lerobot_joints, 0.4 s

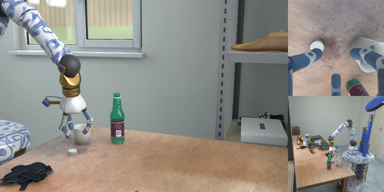R joints -20 21 -15 116 25 52 -95, 425 107 831, -12 23 -96, 11 97 22, 53, tips 0 -34 146, 30 17 147, -30 17 146. Torso joints 418. Camera 1057 -810 1174, -36 91 -20, 93 37 0
{"j1.pos": -19.6, "j2.pos": 20.6, "j3.pos": -14.7, "j4.pos": 116.4, "j5.pos": 24.5, "j6.pos": 52.4, "j7.pos": -95.4, "grip.pos": 37, "thumb_x.pos": 0.0, "thumb_y.pos": -34.4, "thumb_z.pos": 146.3, "index_x.pos": 30.0, "index_y.pos": 17.5, "index_z.pos": 146.5, "middle_x.pos": -30.1, "middle_y.pos": 17.4, "middle_z.pos": 146.5, "t1.pos": 418.2}

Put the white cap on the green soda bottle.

{"j1.pos": -24.0, "j2.pos": 17.9, "j3.pos": -14.8, "j4.pos": 120.1, "j5.pos": 12.2, "j6.pos": 45.1, "j7.pos": -105.7, "grip.pos": 38, "thumb_x.pos": 0.0, "thumb_y.pos": -34.6, "thumb_z.pos": 146.3, "index_x.pos": 29.9, "index_y.pos": 17.9, "index_z.pos": 146.2, "middle_x.pos": -30.6, "middle_y.pos": 17.4, "middle_z.pos": 146.1, "t1.pos": 418.3}
